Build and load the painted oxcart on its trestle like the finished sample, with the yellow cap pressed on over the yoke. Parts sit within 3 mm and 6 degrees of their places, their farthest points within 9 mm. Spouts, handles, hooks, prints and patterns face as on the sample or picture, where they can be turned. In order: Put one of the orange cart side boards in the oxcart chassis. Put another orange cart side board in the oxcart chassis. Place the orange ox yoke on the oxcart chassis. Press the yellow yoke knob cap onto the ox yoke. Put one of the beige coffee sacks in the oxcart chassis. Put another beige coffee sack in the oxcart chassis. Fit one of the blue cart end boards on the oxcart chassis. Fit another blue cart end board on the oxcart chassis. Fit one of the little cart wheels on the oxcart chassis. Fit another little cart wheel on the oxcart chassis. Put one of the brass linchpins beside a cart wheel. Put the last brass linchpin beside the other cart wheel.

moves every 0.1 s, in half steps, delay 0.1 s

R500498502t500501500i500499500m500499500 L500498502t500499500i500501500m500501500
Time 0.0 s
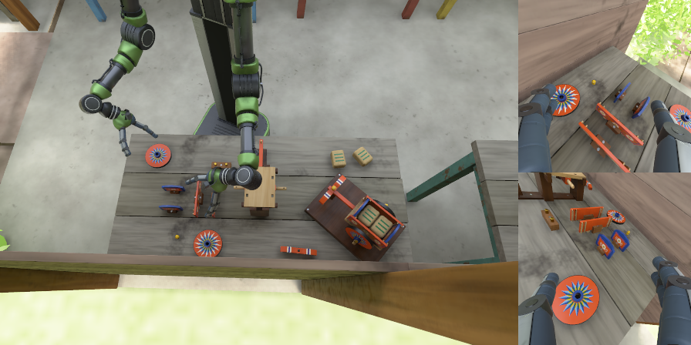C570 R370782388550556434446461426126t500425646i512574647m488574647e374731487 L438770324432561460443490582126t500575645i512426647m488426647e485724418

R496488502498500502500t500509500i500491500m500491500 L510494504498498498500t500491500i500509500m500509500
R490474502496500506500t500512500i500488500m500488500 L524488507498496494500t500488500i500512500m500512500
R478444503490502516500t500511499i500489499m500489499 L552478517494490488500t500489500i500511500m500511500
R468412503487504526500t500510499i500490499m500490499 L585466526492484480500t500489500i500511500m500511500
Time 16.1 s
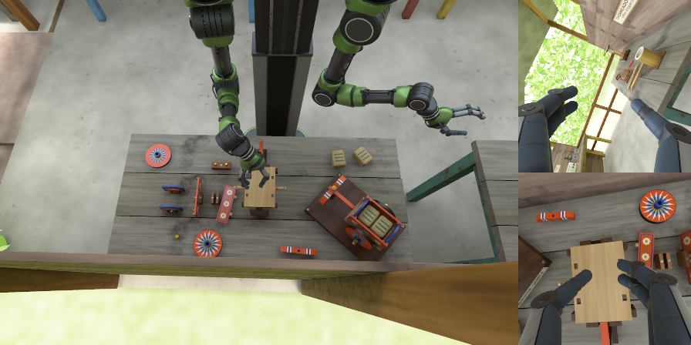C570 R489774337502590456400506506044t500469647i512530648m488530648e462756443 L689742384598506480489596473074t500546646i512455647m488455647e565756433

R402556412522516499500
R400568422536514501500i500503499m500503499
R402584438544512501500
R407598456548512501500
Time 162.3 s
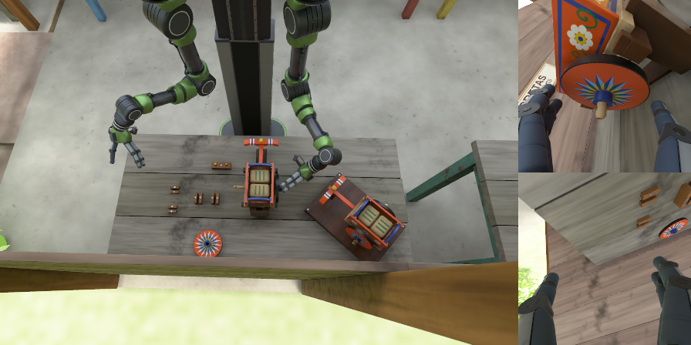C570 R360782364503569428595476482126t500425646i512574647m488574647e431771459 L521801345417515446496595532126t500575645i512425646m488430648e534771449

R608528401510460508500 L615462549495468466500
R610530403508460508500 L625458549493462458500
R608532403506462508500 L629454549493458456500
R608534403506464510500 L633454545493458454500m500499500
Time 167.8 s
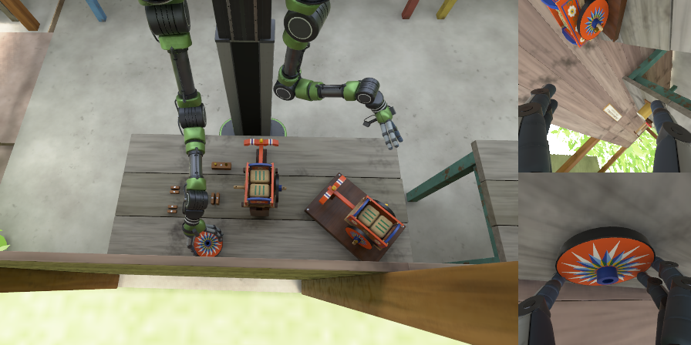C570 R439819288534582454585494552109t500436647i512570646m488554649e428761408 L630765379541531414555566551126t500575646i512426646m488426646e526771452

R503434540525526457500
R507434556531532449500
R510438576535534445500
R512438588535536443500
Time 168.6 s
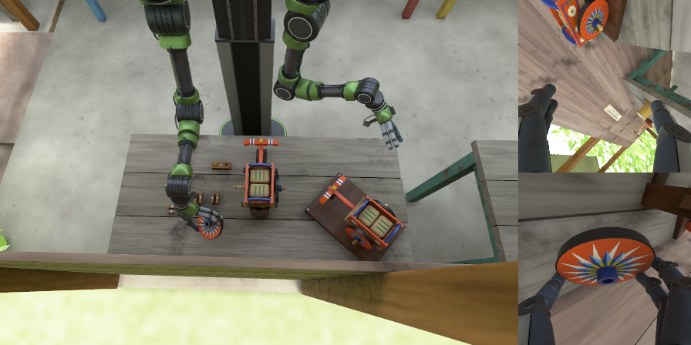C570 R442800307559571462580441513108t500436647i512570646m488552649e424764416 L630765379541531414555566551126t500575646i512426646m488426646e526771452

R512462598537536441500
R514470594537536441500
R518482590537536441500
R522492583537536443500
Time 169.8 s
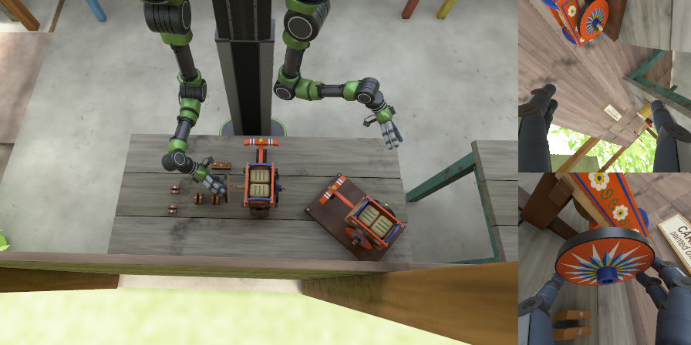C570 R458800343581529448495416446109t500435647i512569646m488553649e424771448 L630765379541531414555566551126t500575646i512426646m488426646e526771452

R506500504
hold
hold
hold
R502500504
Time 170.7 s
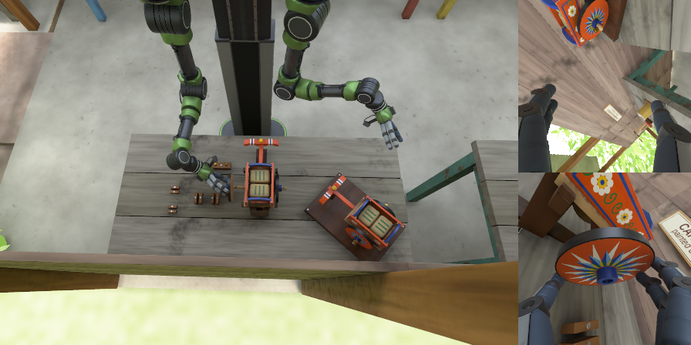C570 R461801344579529446493417445109t500435647i512569646m488553649e424771450 L630765379541531414555566551126t500575646i512426646m488426646e526771452

R514500506
R514500504
R514500502
R514498502
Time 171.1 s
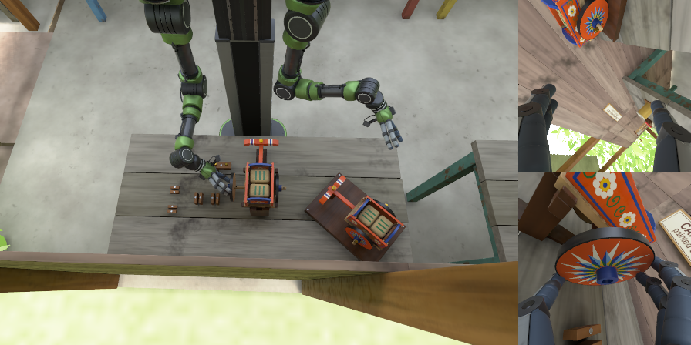C570 R463802345578530445492417445109t500435647i512569646m488553649e424771452 L630765379541531414555566551126t500575646i512426646m488426646e526771452

R514498502
R514498502
R514498502t500513502i500476504
R514498502
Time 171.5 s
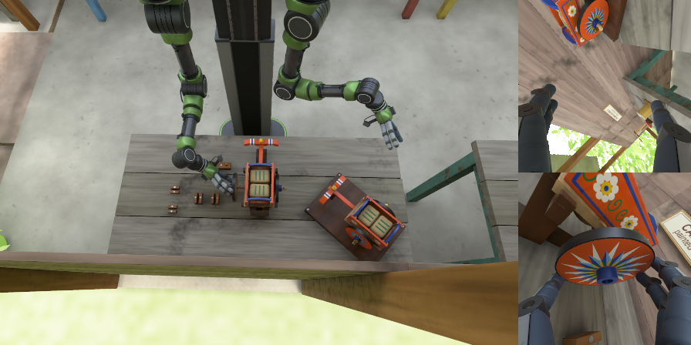C570 R466802345578529445492417445109t500435647i512569646m488553649e424771452 L630765379541531414555566551126t500575646i512426646m488426646e526771452

R516498502
R514498502
R514498502
R514498502
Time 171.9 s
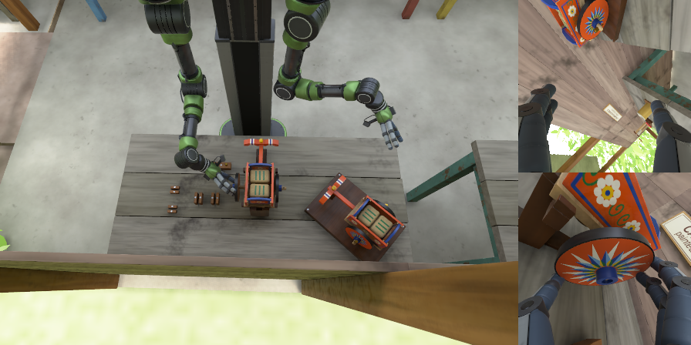C570 R468802345578530445492417445109t500435646i512569646m488553649e424771452 L630765379541531414555566551126t500575646i512426646m488426646e526771452

R516498502
R514498502
R514498502
R514498502
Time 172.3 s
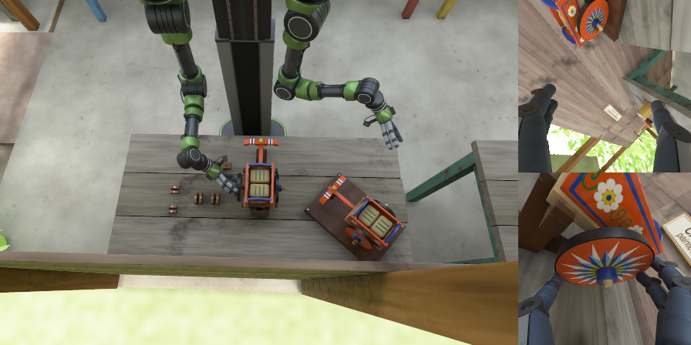C570 R471802344578530445492417445109t500435646i512569646m488553649e424771452 L630765379541531414555566551126t500575646i512426646m488426646e526771452

R514498502
R514498502
R514498502
hold
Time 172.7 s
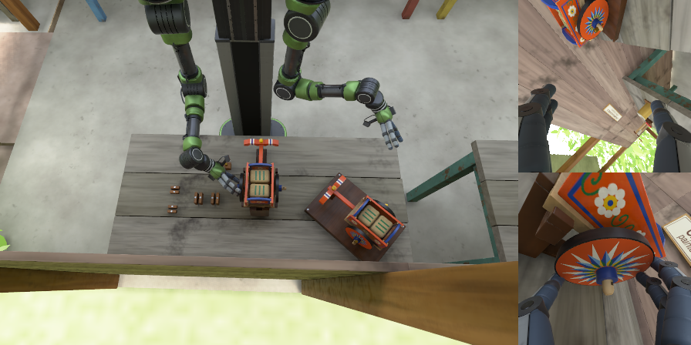C570 R473801344578530445492417445109t500435646i512569646m488553649e424771452 L630765379541531414555566551126t500575646i512426646m488426646e526771452

hold
hold
Rt500511502i500481504 L486496492500504500500t500497500i500504500m500504500
Rt500504501i500493502 L470494481502510498500t500488500i500512500m500512500
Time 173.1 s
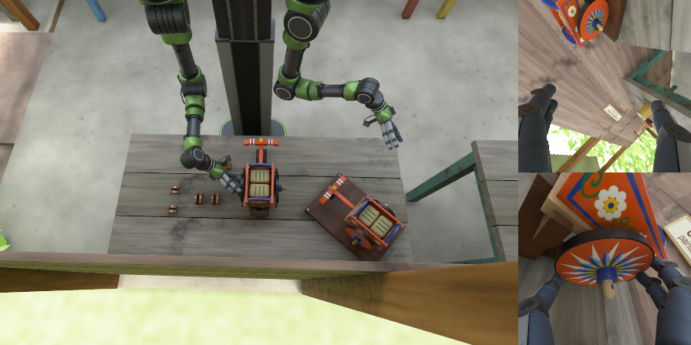C570 R474801344578529445492417445109t500435646i512569646m488553649e424771452 L630765379541531414555566551126t500575646i512426647m488426647e526771452

Rt500499500i500501500 L441490461506520498500i500512500m500512500
Rt500498500i500502500m500502500 L415486446508530498500t500489500i500511500m500511500
Rt500497500i500503500m500504500 L394484435508536498500t500489500i500511500m500511500
R498498504t500497500i500504500m500505500 L382484429508538498500t500489500i500511500m500511500
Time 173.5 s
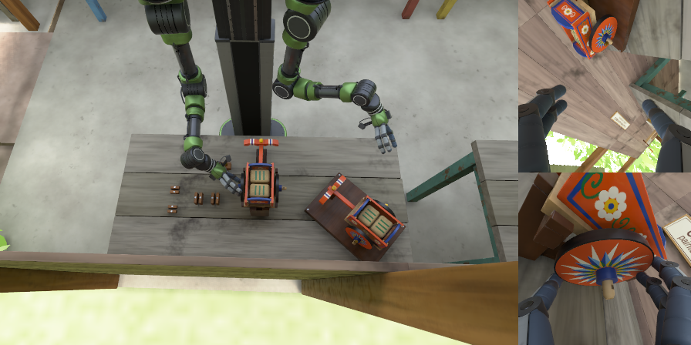C570 R474801344578529445492417445113t500432646i512571646m488553650e424771452 L621764372532533411561564546104t500561646i512440647m488441647e525771453

R488496510t500494500m500513500 L376484429508540498500t500490500i500511500m500511500
R474490519m500515499 L374482431510540496500t500490500i500511500m500511500
R453482529498502502500i500500501m500513498 L370482435508540496500t500489500i500511500m500511500
R429472534498506504500t500499500m500507498 L368484437508540496500t500489500i500511500m500512500
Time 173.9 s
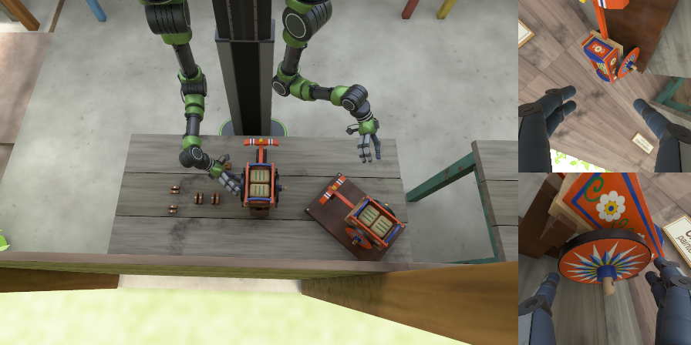C570 R472801346578529445492417445126t500426646i512575646m488568649e424771453 L601761360513538408571561536077t500548646i512454647m488454647e525771456

R405464532496514510500m500504498 L367484441508538496500t500489500i500512500m500512500
R387456527494524516500 L367486445508538496500t500489500i500512500m500512500
R375454523494530520500 L365486451508540496500t500488500i500512500m500512500
R368454519495534522500 L363486455508540494500t500487500i500513500m500513500
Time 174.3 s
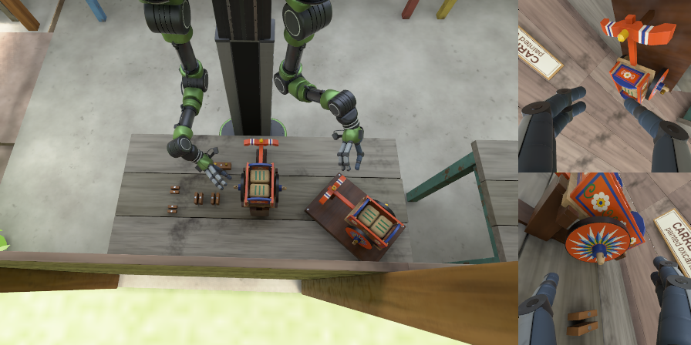C570 R457795350571533438493415447126t500425646i512574647m488573647e425771460 L579759350495542409579558523050t500535646i512468647m488468647e527771458

R366456519495536524500 L361486461508540494500t500487500i500513500m500513500
R364460517493536524500 L359488465508542494500t500496499i500503499m500503499
R362464517493538524500 L357490471506542494500t500491497i500507498m500507498
R362468517493538526500 L355492476506542494500t500497499i500502499m500502499
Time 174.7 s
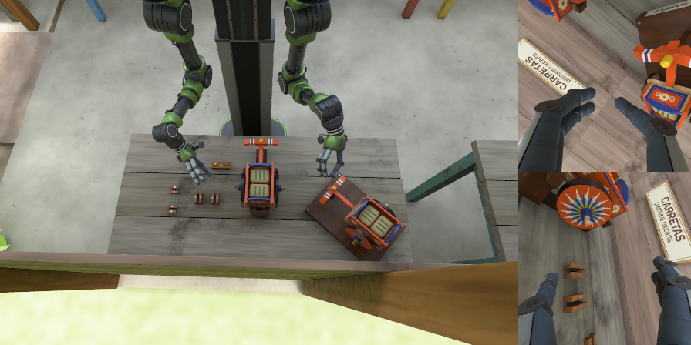C570 R435788353554538425494413451126t500425646i512574647m488574647e429770466 L556758343477547415584554507027t500523646i512479647m488479646e531771457

R362470517493540526500 L356494484506542492500t500492498i500507499m500507499
R362474517493540526500 L356496489506544492500t500489496i500509497m500509497
R360476519493540526500 L354498496506544492500t500500501i500501501m500500501
R360478521493538526500 L354502502506544492500t500500501i500500501m500500501
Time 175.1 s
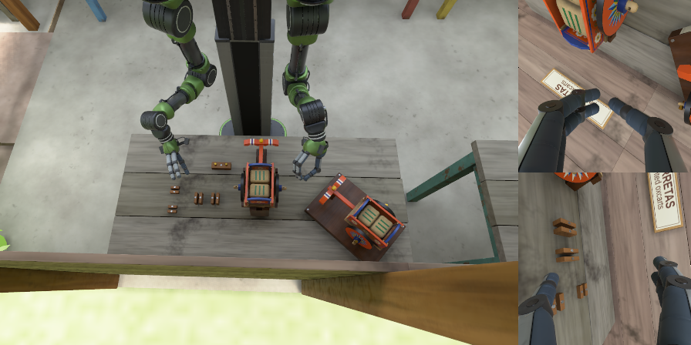C570 R413784355531541414497410456126t500425646i512574647m488574647e433770468 L533757340461551423586550489008t500512642i512487644m488487644e534771454

R361480525493538526500 L354506508506544492500t500506503i500496502m500496502
R361482527493538526500 L356512515506546490500
R361482529493538524500 L357516523504546490500
R363480531495538524500 L359520529504546490500
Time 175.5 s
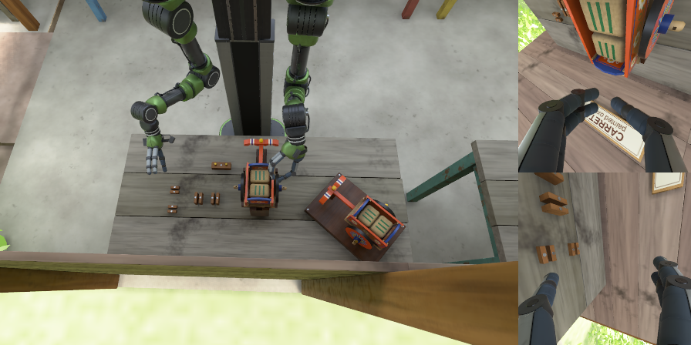C570 R390781358507540409501408460126t500425646i512574647m488574647e436769467 L509759341447556437584546470017t500518645i512484646m488484646e535771450

R365480535495538524500 L361528535504548490500
R367478539495538526500 L365534541504548490500
R369478545493538526500 L371542547502550490500
R371476549493538526500 L375550555502550490500
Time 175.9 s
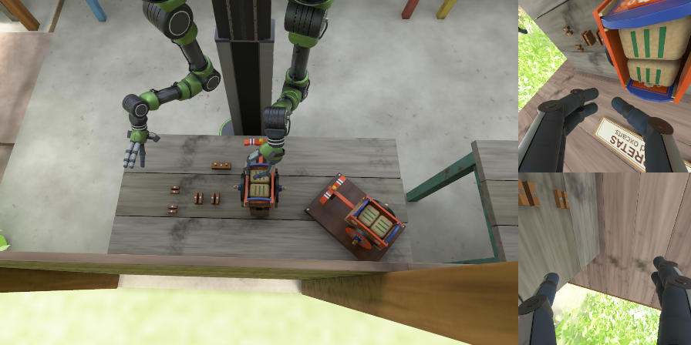C570 R367778363483537408505408462126t500425646i512574647m488574647e437770464 L486763347436561453576542450018t500518645i512483646m488484646e535771448

R373472555493538524500 L381560561500550488500
R375468559493538524500 L388566565500548488500
R379462563493538524500 L398576567500548488500
R384458569495538526500 L406584568500546490500
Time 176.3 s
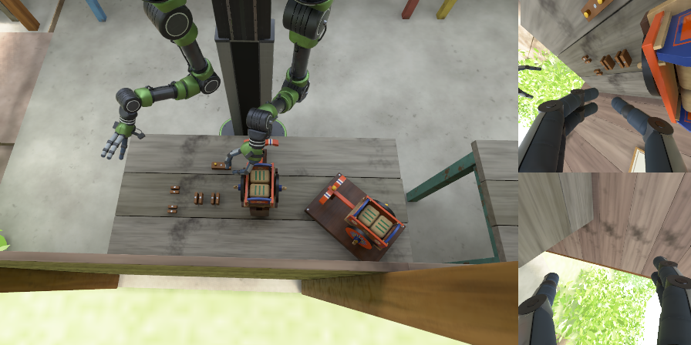C570 R346774372461529413510407464126t500425646i512574647m488574647e437770460 L467773356430566472563537432018t500518645i512483646m488484646e535771448

R390454573495538526500 L414594570500546490500
R396450579495538526500 L424600572498544490500
R404446582493538524500 L434604572498544490500
R414444582493536524500 L444604567498540492500
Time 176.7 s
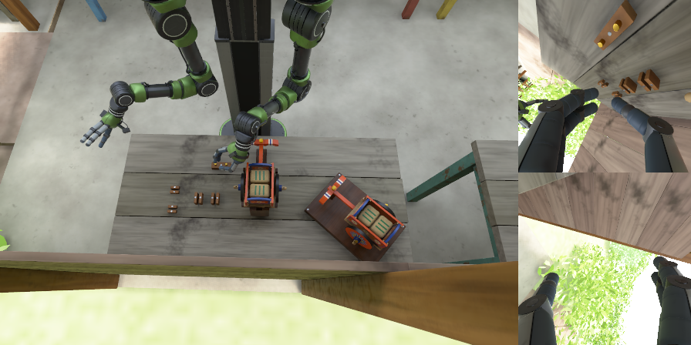C570 R327766383440519422516408465126t500425646i512574647m488574647e435771457 L452788367429570489546534418018t500518645i512483646m488484646e537771450

R432452570494528520500 L455586555498532494500
R451462551496522514500 L469566543498524494500
R473476531 L483538526
L492518514500508498500
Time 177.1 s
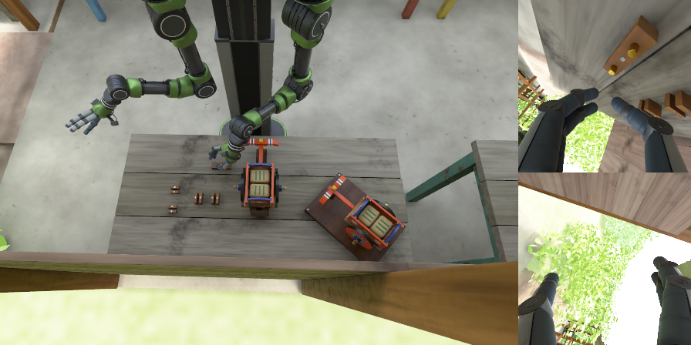C570 R316759394428511432520409465126t500425646i512574647m488574647e434771455 L445802376431573501532531410018t500518645i512483646m488484646e538771451

hold
hold
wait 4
R504498502 L504500500
hold
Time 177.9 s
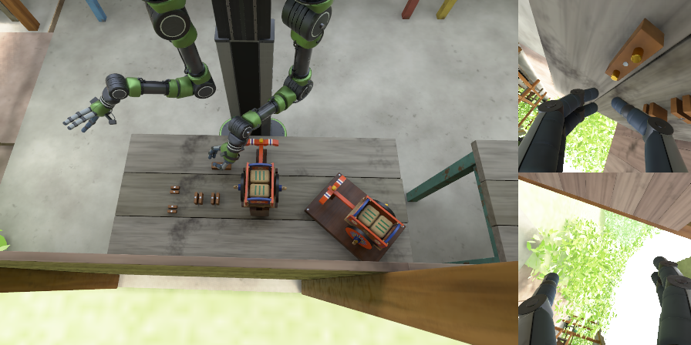C570 R315758395426510433520409465126t500425646i512574647m488574647e433771455 L444804377432573502530531410018t500518645i512483646m488484646e538771451

hold
hold
hold
L500508502
L500520502
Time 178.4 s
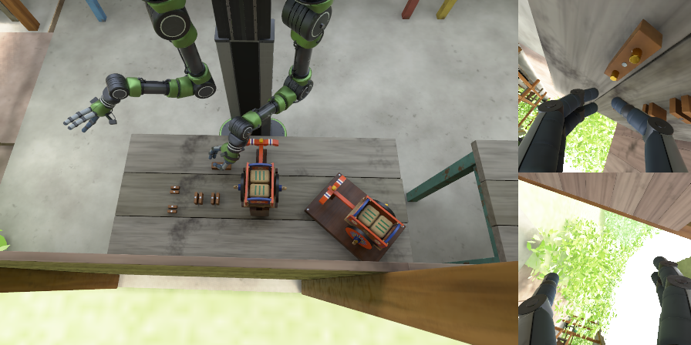C570 R315758395426510433520409465126t500425646i512574647m488574647e433771455 L445804377432573502530531410018t500518645i512483646m488484646e538771451

L500534500
L500542500500498500500
L500544500
L500536502
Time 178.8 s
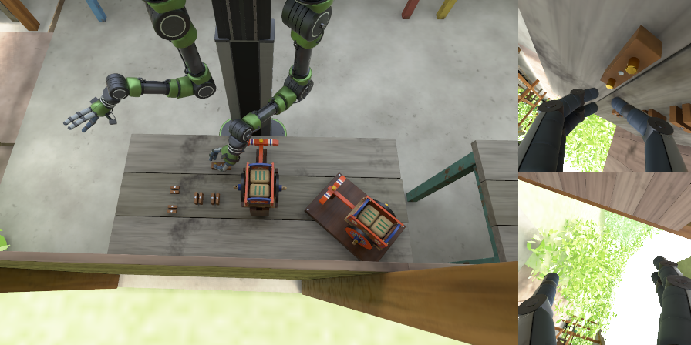C570 R315758395426510433520409465126t500425646i512574647m488574647e433771455 L445809376432573502530531410018t500518645i512483646m488484646e539771451

L502524502
hold
hold
hold
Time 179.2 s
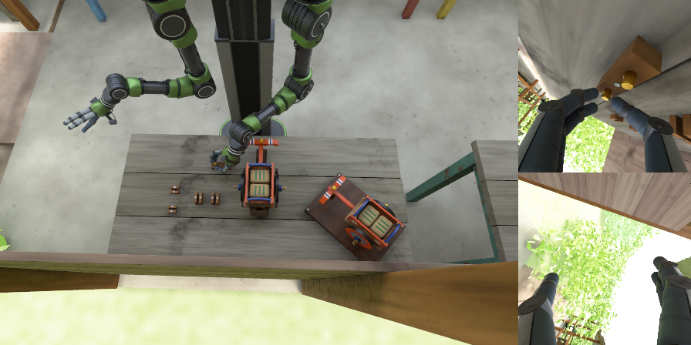C570 R315758395426510433520409465126t500425646i512574647m488574647e433771455 L444813376432573502531531410018t500518645i512483646m488484646e539771452

hold
L500502500t500495500i500504500m500504500
L500504500498502500500
L500504500t500495500i500505500m500505500
Lt500499500i500505500m500505500
Lt500501500i500505500m500505500
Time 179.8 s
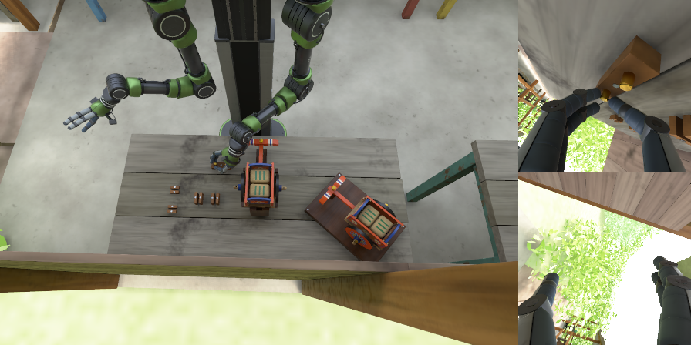C570 R315758395426510433520409465126t500425646i512574647m488574647e433771455 L444814376432573502530531410010t500514646i512487646m488487646e539771452

Lt500501500i500505500m500505500
Li500506500m500505500
R502500502 Lt500499500i500502500m500500499
Lt500490496i500508496m500505497
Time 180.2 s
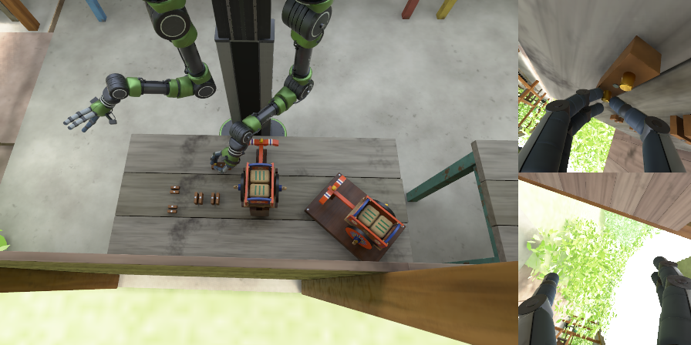C570 R315758395426510433520409465126t500425646i512574647m488574647e433771455 L444814376432573502530530410007t500515646i512490647m488493647e539771452

Lt500481491i500514493m500511494
Lt500475487i500520490m500516492
Lm500512494
Lt500482490i500521490
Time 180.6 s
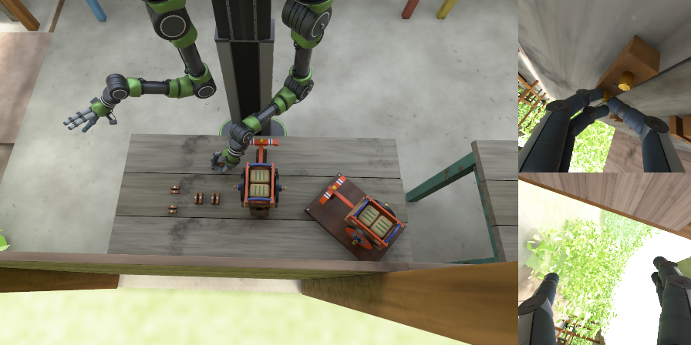C570 R315758395426510433520409465126t500425646i512574647m488574647e433771455 L444814376432573502530531410000t500510644i512490647m488502642e539771452

Lt500483491m500506497
hold
hold
L502486500
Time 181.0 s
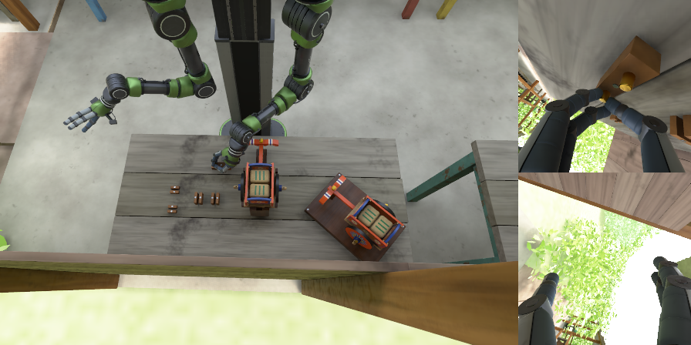C570 R315758395426510433520409465126t500425646i512574647m488574647e433771455 L444814376432573502530531410000t500509643i512489647m488503641e539771452

L502466500
L504438492t500485493i500521490m500505498
L508414482500500500500t500491497i500516493m500501500
L515394466502500498500t500491496
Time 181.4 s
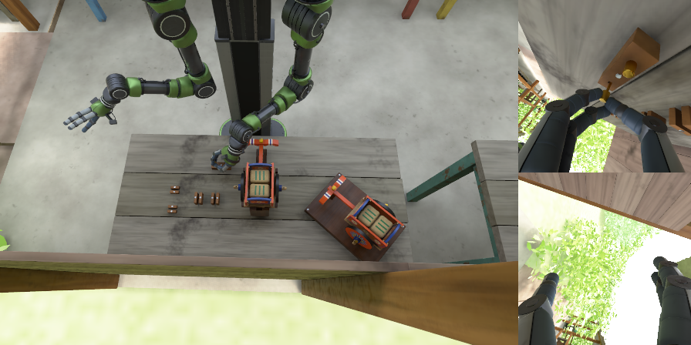C570 R315758395426510433520409465126t500425646i512574647m488574647e433771455 L445808376432573502530531410000t500509643i512489647m488502642e539771451

L523382451504500498500t500492496i500515493m500501500
L531374445504500496500t500495498i500512495m500498501
L541370445506500496500
R502498502 L555372449506502496500t500494498
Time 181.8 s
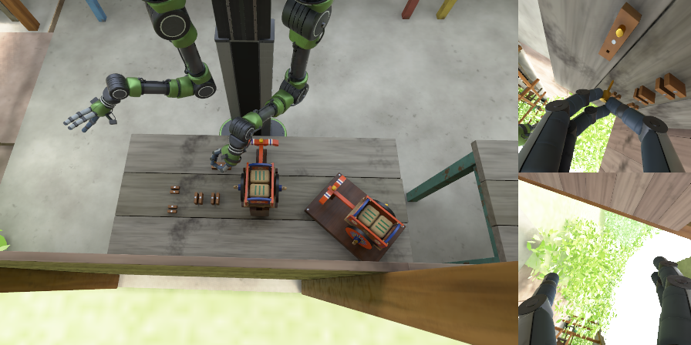C570 R315758395426510433520409465126t500425646i512574647m488574647e433771455 L448790368433574503531532410000t500510644i512489647m488501643e533771446

L569378452508502496500
L587390458508504496500t500491497i500514494m500501500
L603404461510504496500t500489495i500516492m500503498
L617424463508506498500t500487494i500518492m500505498
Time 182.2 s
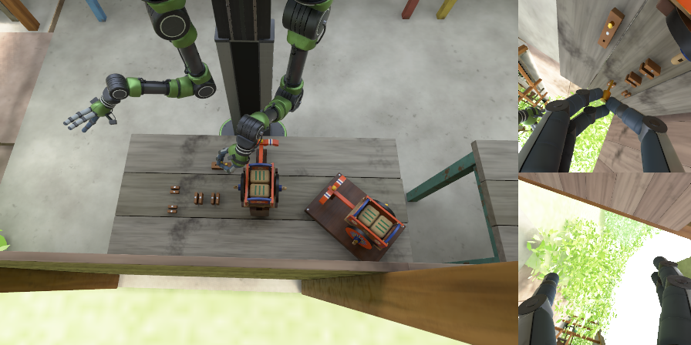C570 R315758395426510433520409465126t500425646i512574647m488574647e433771455 L459771360435575507531535411000t500510644i512489647m488501643e527770436

L627440463508508498500t500485493i500520490m500506497
L635458461506510500500t500484492i500522489m500507496
L639472459506510500500t500483491i500523488m500507496
L641488457504510502500m500508496
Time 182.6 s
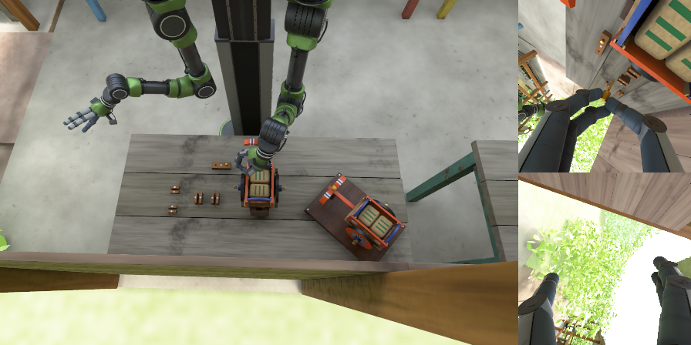C570 R315758395426510433520409465126t500425646i512574647m488574647e433771455 L480761354435575513527538412000t500509644i512489647m488503642e528769426

L641500455502512502500i500524488
L641514455500514504500t500488495i500520491m500503499
L637528457498516504500t500494498i500515493m500498501
L629550461494518504500t500496499i500514494m500498501
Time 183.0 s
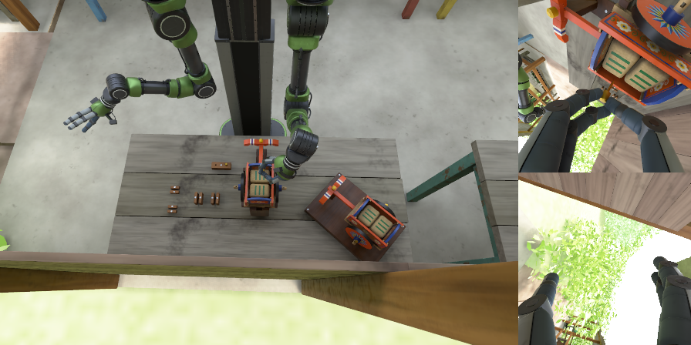C570 R316758395426510433520409465126t500425646i512574647m488574647e434771455 L502762346435574519520540411000t500509644i512489647m488503642e534767420

L617570465490520506500t500495498
L590594480484522506500t500494498
L560610493482522506500
L532600501484516504500t500491496i500515493m500501499
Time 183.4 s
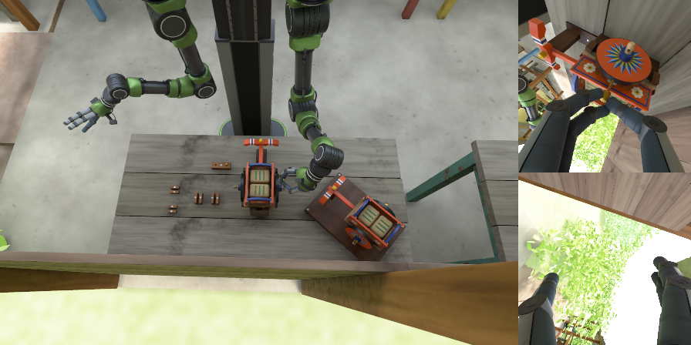C570 R316758395426510433520409465126t500425646i512574647m488574647e434771455 L520773341435573522508536407000t500510644i512490647m488501643e540767419

L514578504t500489495i500517492m500503499
L506548504494504500500t500490496i500516493m500502499
Lt500494498i500514494m500499501
hold
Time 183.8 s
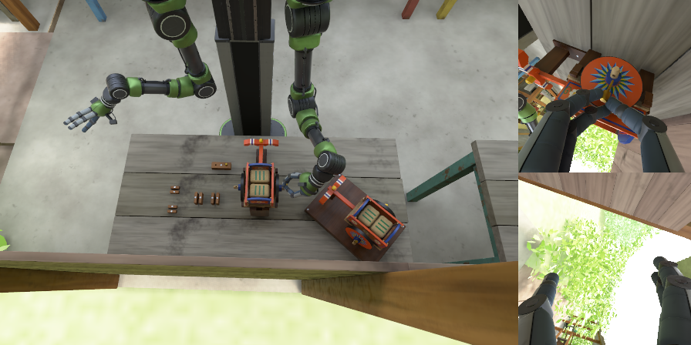C570 R316758395426510433520409465126t500425646i512574647m488574647e434771455 L522786341435573522502531405000t500510644i512490647m488502643e540769425

hold
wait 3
L498500502504500498500
L498500502506500496500
L494504502506500496500
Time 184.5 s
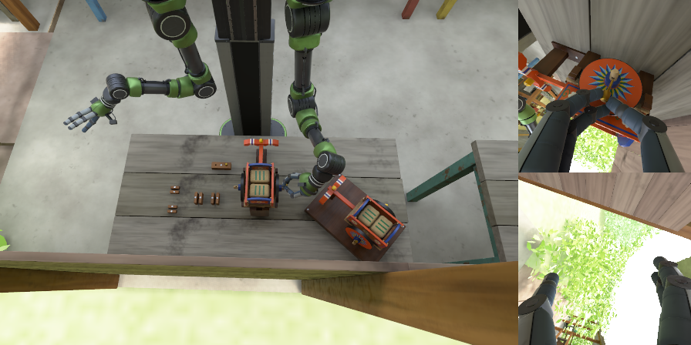C570 R316758395426510433520409465126t500425646i512574647m488574647e434771455 L522786341435573522502531405000t500510645i512490647m488501643e540769426

L492506502
L492508502
L492508502
L492508502
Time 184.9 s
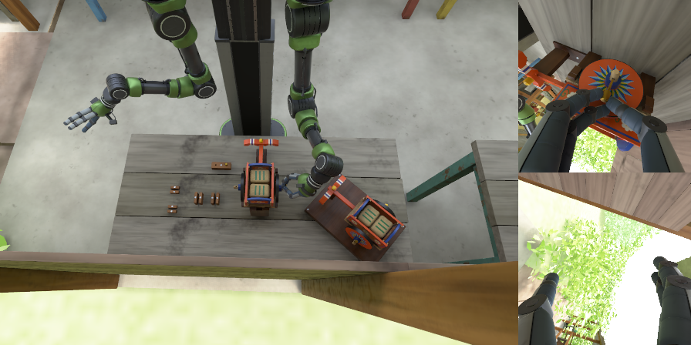C570 R316758395426510433520409465126t500425646i512574647m488574647e434771455 L521787341437574524503533406000t500510645i512490647m488501643e540768425

L496508502
L498510502
L502512502
L502514502
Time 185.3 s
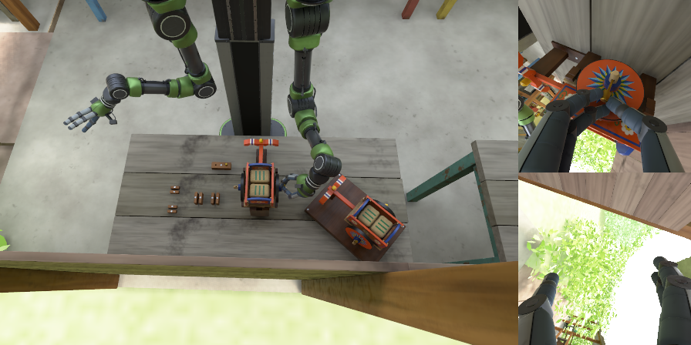C570 R316758395426510433520409465126t500425646i512574647m488574647e434771455 L520789342437574524503533406000t500510645i512490647m488501643e539769425

L502514502
L502514502
L500514502
L500514502
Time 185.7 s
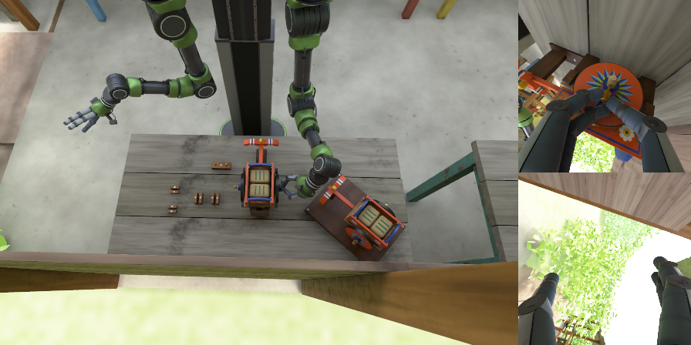C570 R316758395426510433520409465126t500425646i512574647m488574647e434771455 L521791341437574524503533406000t500510645i512490647m488501643e539769426

L500512502
hold
hold
hold
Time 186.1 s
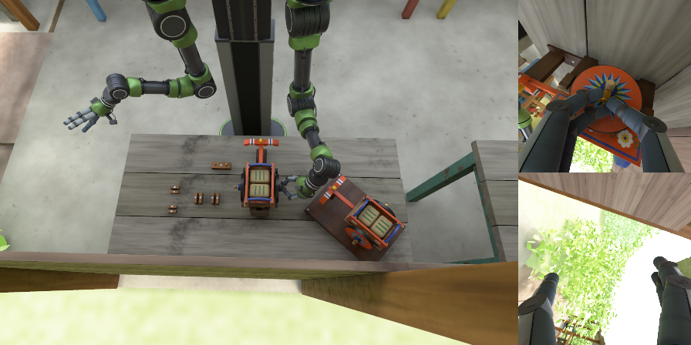C570 R316758395426510433520409465126t500425646i512574647m488574647e434771455 L521793341437574524503533406000t500510645i512490647m488501643e539769427

hold
R508502494502494502500t500508500i500491500m500492500 L500498502t500497499i500507497
R518508484504488502500t500512500i500488500m500488500 L500496502t500501500i500501500
R533514469508478504500t500511499i500490499m500489499 Lt500501500i500499500m500498500
R547520457514468506500t500510499i500490499m500490499 L502492502t500502500i500497500m500497500
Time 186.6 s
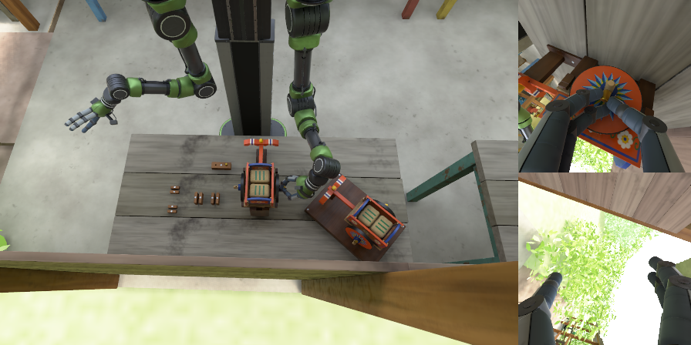C570 R317758394428510431521409464116t500433646i512566647m488566647e434771455 L521794341437574524503533406000t500511645i512489647m488501643e539769427

R561524447516460508500t500511500i500489500m500489500 L502482502t500503499i500496499m500495500
R571528440518454508500t500512500i500488500m500488500 L504466502500498500500t500506500i500495499m500489501
R578528436520452510500t500512500i500488500m500488500 L514446508500490498500m500488503
R582528436520450510500t500511500i500488500m500488500 L530430517498476496500t500502501i500498500m500489503
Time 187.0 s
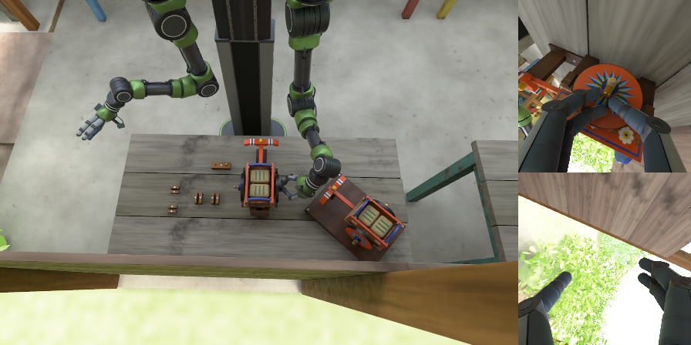C570 R325762385442514420532413462090t500446646i512553647m488553647e436771457 L521791342437574524503533406008t500515644i512485647m488496643e539769426

R586526436520450510500t500512500i500488500m500488500 L561428531496458494500m500493502
R589524440518450510500t500512500i500488500m500488500 L589434544494444492500m500496501
R591522442518452512500t500512500i500488500m500488500 L611452551494436492500
R593520444516452512500t500512500i500488500m500488500 L623468555494432490500
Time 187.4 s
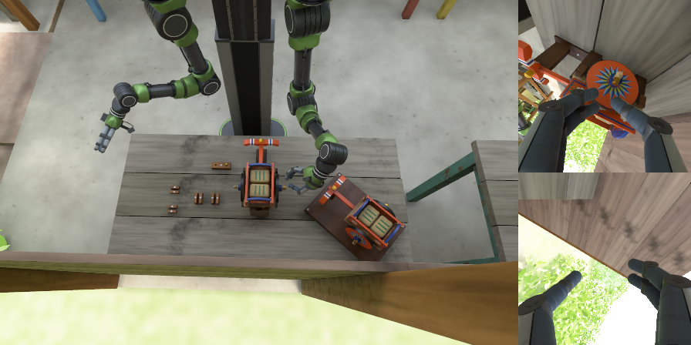C570 R339767374465521409546419463061t500461646i512539647m488538647e438770459 L529781345436576510522531407016t500517645i512483647m488485646e540770431

R595518446516452514500t500512500i500488500m500488500 L627484555496434490500m500499500
R597516450516450514500t500513500i500488500m500488500 L629494555496436490500
R599514452516450514500t500503500i500499500m500499500 L629502555496440492500
R601512456516450514500t500506498i500495499m500495499 L629508557494440492500
